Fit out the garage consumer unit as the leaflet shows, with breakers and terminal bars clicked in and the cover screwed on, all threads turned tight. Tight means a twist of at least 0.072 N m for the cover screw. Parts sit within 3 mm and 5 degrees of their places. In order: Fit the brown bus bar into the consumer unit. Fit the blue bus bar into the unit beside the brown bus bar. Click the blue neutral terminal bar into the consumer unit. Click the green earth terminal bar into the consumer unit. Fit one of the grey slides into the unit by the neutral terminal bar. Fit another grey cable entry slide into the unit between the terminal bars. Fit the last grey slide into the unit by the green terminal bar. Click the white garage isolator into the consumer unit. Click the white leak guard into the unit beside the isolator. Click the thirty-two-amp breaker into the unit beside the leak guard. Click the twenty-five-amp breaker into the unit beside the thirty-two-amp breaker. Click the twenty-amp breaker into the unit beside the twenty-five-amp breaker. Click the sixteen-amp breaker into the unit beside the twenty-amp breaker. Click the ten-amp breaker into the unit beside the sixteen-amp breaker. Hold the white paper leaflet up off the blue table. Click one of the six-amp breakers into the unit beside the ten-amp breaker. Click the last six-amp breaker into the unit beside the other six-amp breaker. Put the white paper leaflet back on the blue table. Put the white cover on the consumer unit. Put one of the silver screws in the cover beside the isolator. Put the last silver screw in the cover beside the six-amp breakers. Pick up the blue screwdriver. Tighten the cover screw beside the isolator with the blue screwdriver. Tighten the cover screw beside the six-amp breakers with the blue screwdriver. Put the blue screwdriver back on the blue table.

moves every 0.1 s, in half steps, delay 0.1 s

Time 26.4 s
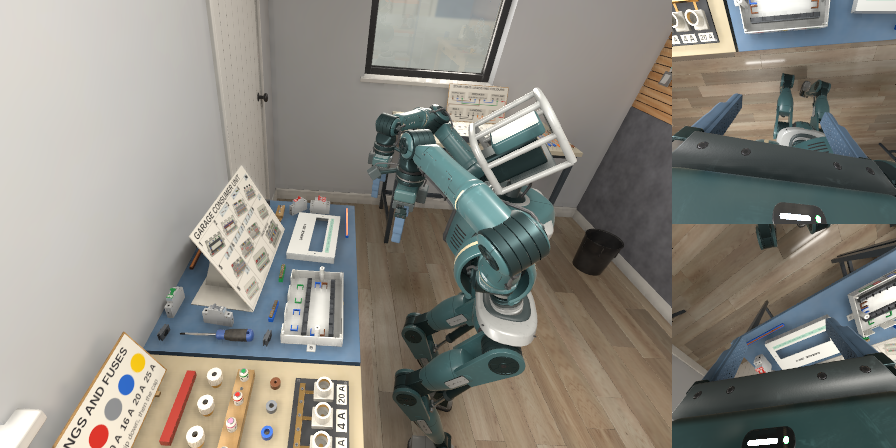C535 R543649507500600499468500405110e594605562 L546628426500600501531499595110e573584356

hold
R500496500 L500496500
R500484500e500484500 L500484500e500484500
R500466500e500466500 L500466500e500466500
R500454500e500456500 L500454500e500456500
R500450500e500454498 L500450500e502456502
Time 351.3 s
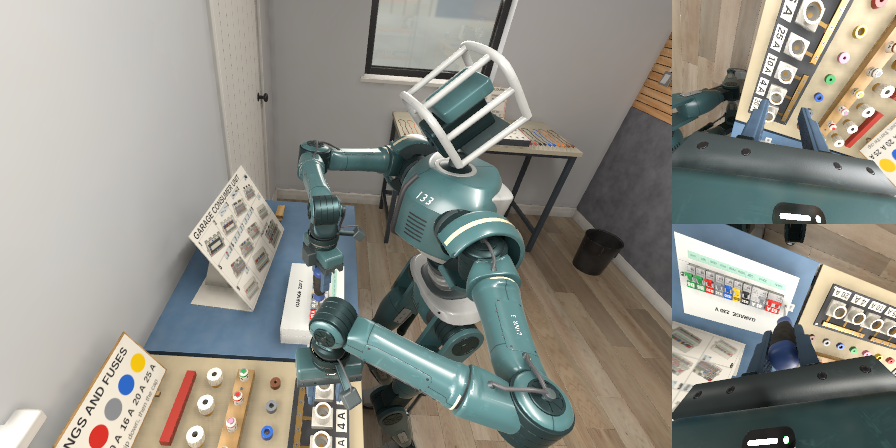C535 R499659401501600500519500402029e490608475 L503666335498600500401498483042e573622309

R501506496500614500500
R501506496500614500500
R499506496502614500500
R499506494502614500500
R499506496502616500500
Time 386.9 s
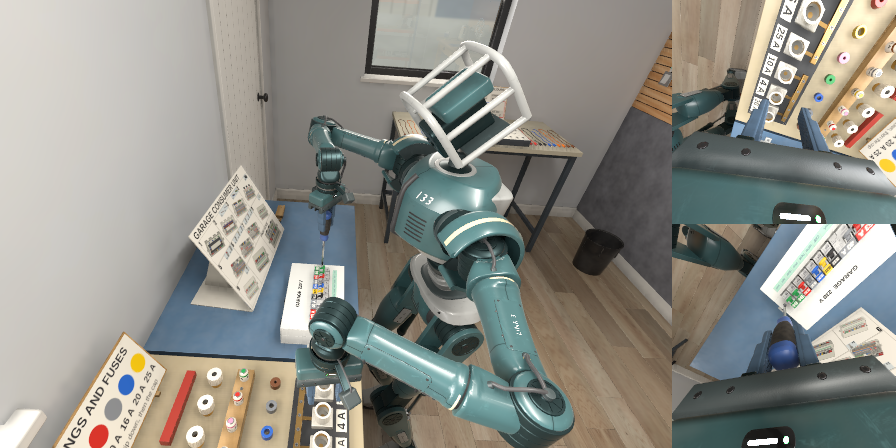C535 R501657459501600500460500408029e494612533 L503666334498600500401498483042e573622309

R501500504500388500500
R498500502500388500500
R498500502500388500500e500508500
R496502503500386500500
R496504503500394500500
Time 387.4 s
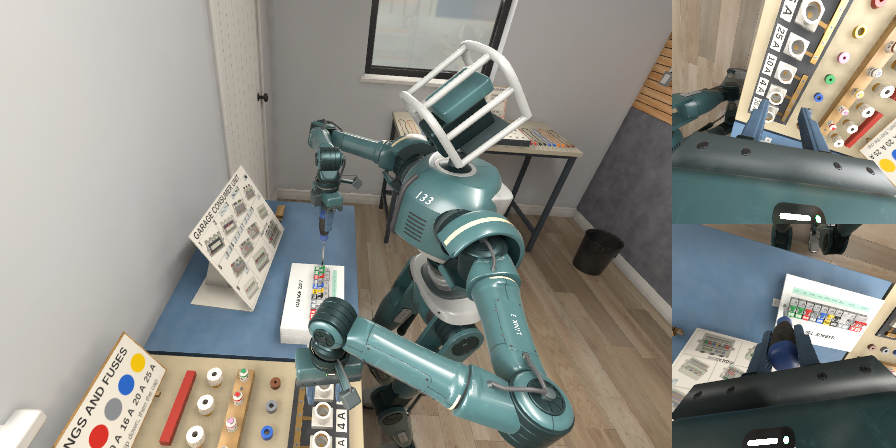C535 R500658460501600499569499428029e494615534 L503666334498600500401498483042e573622309

R498510502500436500500
R500512500500478502500
R500508500
R500506500
hold
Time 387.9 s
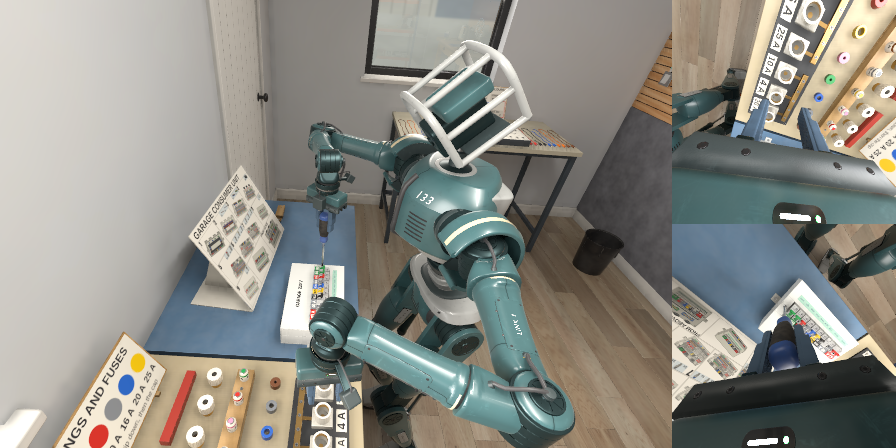C535 R500659460501600499582499442029e494617534 L503666334498600500401498483042e573622309

hold
R500504500500548500500
R502504500500596500500e500492502
R502504498500614500500 Le500500500
R502504498500616500500e500490500
R499504496500614500500
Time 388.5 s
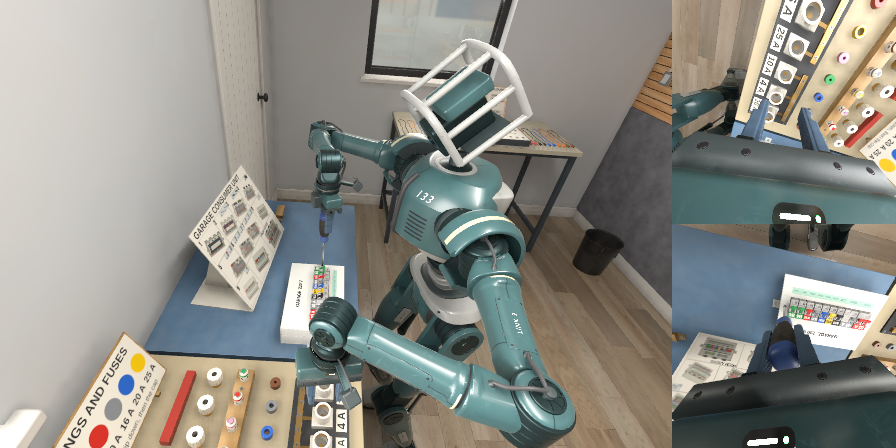C535 R501659459501600499507499400029e494615534 L503666334498600500401498483042e574622309

R499504496500616500500
R499504496500614500500e500488498
R497504496500612500500
R497504496500614500500
R498504498502616500500
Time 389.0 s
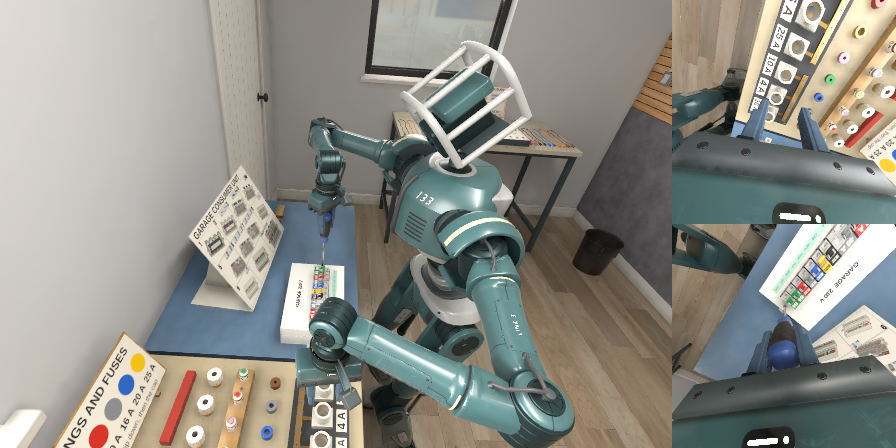C535 R501659458501600499422500438029e494612533 L503666334498600500401498483042e573622309

R498504498502614500500e500486498
R496504499500612500500
R496504501500614500500
R496506501502616500500
R496506501502616500500
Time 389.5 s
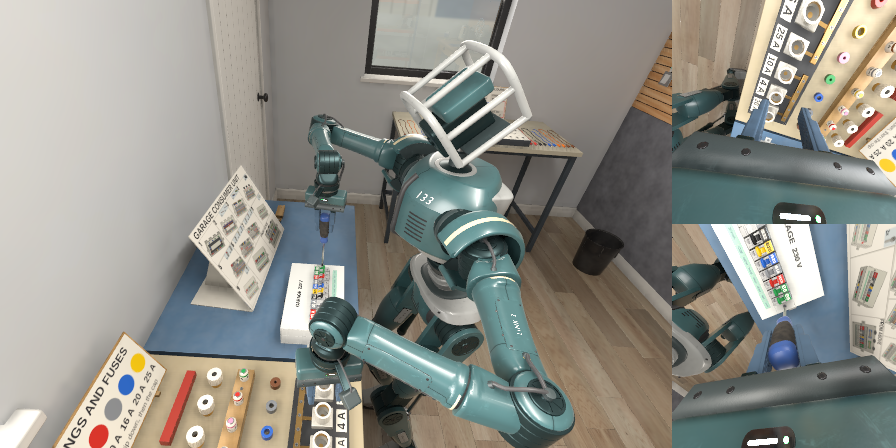C535 R500659458501600499413501549029e494610533 L503666334498600500401498483042e573622309

R496506503502614500500e502486502
R497506505500614500500
R499506504500614500500
R499506504502612500500
R499506504502614500500e504484499
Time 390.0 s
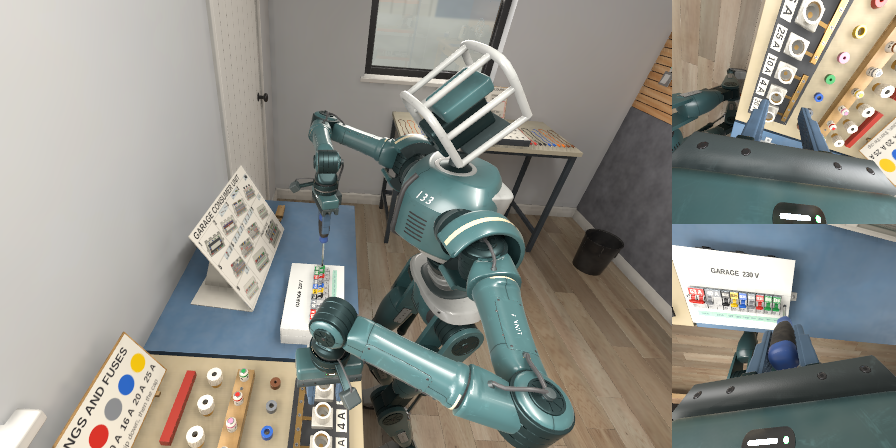C535 R499659459500600499501501600029e495607534 L503666334498600500401498483042e573622309

R499506504502612500500
R501504504500604500500
R501496504500566500500
R500488502500516500500
R500488498502456500500
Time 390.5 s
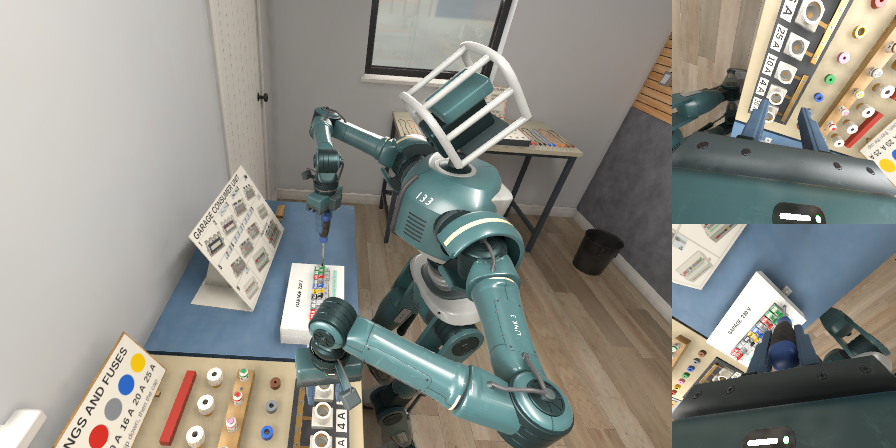C535 R499658459500600499556500583029e496604535 L503666334498600500401498483042e573622309

R499494496500410500500
R499500496500392500500
R500500498500390500500e497506496
R501500496500388500500
R503498495500386500500
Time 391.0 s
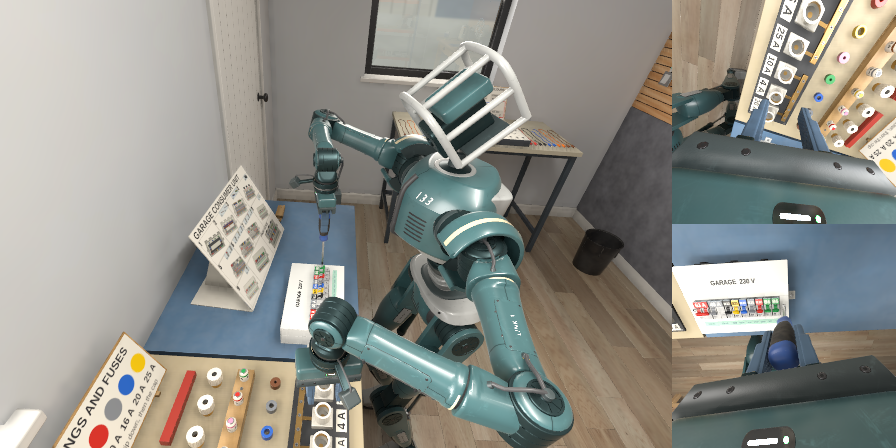C535 R499658458501600500454500589029e495606534 L503666334498600500401498483042e573622309

R504500497500386500500
R504500499500386500500
R504500499500388500500e498508498
R504500499500388500500
R502500502500388500500
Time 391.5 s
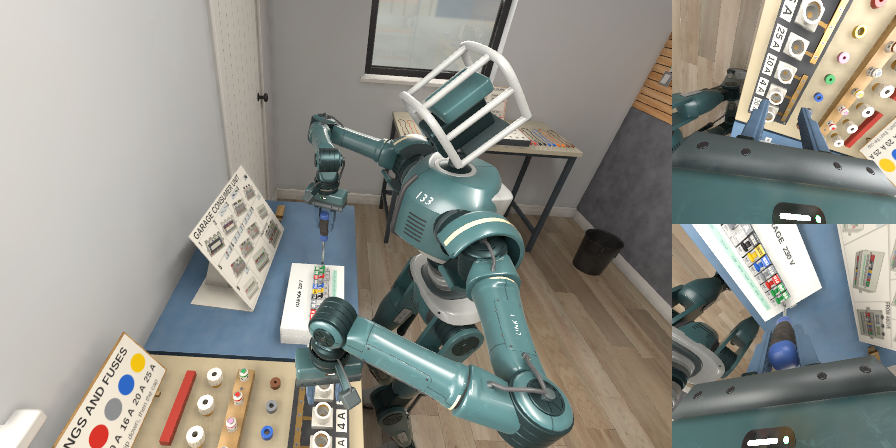C535 R500658458501600500401501512029e494610533 L503666334498600500401498483042e573622309

R502500502500388500500
R502500502500388500500
R503500504500388500500e501508504
R503500504500390500500
R503500504500388500500
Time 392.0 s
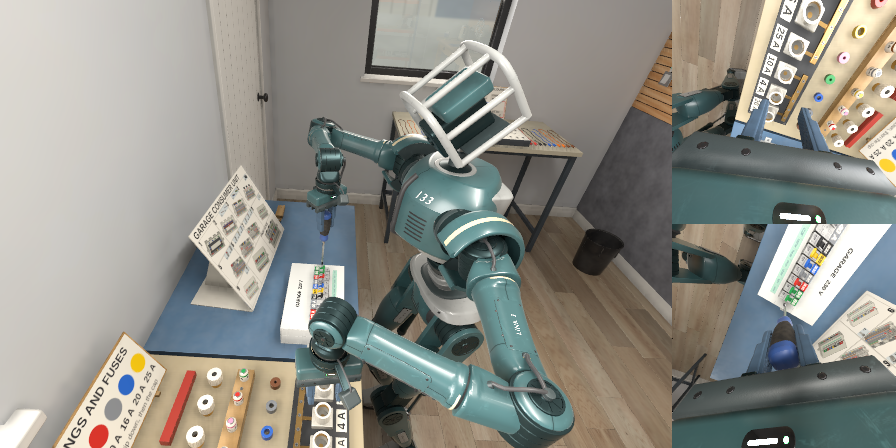C535 R501658459501600499441500419029e494613533 L503666334498600500401498483042e573622309

R501500504500388500500
R499500504500388500500e502504502
R498500502500388500500 Le500502500
R498498502500386500500
R496500503500388502500
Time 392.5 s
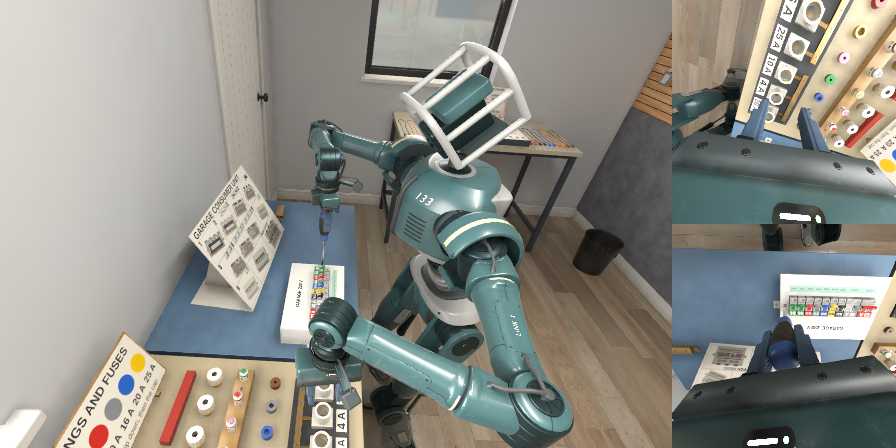C535 R500658460501600499552499415029e494615534 L503666334498600500401498483042e573622309

R496508503500396502500
R498510502500434500500
R500512502502478500500
R500508500
hold
